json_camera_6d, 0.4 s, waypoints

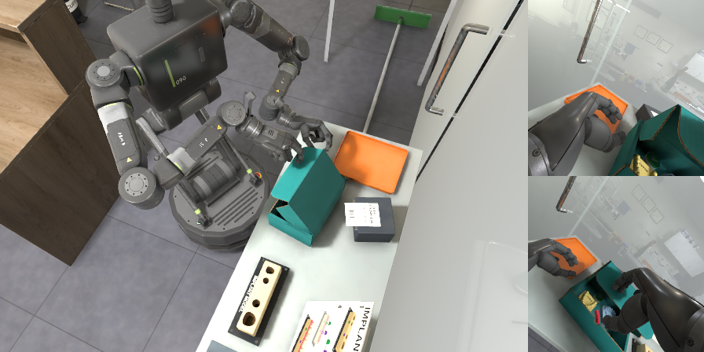R 68 -55 1132, 29 62 73, 92 3 -40, 51, tips 15 14 125, 23 79 125, 6 82 125, -10 41 66, -22 39 59. L 187 -88 1243, 35 93 -13, -94 35 -5, 21, tips 15 -29 125, 24 -65 125, 7 -65 125, -10 -41 64, -22 -40 58. Base. Camera 1135, -5 -50 -86
{"right": {"position": [0.068, -0.055, 1.132], "rotation": [0.271, -0.783, 0.560, 0.916, 0.032, -0.399], "gripper": 0.051, "thumb": [0.015, 0.014, 0.125], "index": [0.023, 0.079, 0.125], "middle": [0.006, 0.082, 0.125], "ring": [-0.010, 0.041, 0.066], "little": [-0.022, 0.039, 0.059]}, "left": {"position": [0.187, -0.088, 1.243], "rotation": [0.006, -0.137, -0.991, -0.936, 0.347, -0.054], "gripper": 0.021, "thumb": [0.015, -0.029, 0.125], "index": [0.024, -0.065, 0.125], "middle": [0.007, -0.065, 0.125], "ring": [-0.010, -0.041, 0.064], "little": [-0.022, -0.040, 0.058]}, "base": [0.000, 0.000, 0.000]}

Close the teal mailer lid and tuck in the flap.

{"right": {"position": [0.068, -0.054, 1.131], "rotation": [0.257, -0.788, 0.560, 0.918, 0.017, -0.397], "gripper": 0.049, "thumb": [0.015, 0.015, 0.125], "index": [0.024, 0.079, 0.125], "middle": [0.006, 0.079, 0.126], "ring": [-0.010, 0.041, 0.066], "little": [-0.021, 0.039, 0.058]}, "left": {"position": [0.223, -0.074, 1.219], "rotation": [-0.183, 0.013, -0.983, -0.968, 0.173, 0.183], "gripper": 0.021, "thumb": [0.015, -0.029, 0.125], "index": [0.024, -0.065, 0.125], "middle": [0.007, -0.065, 0.125], "ring": [-0.010, -0.041, 0.066], "little": [-0.021, -0.040, 0.059]}, "base": [0.000, 0.000, 0.000]}
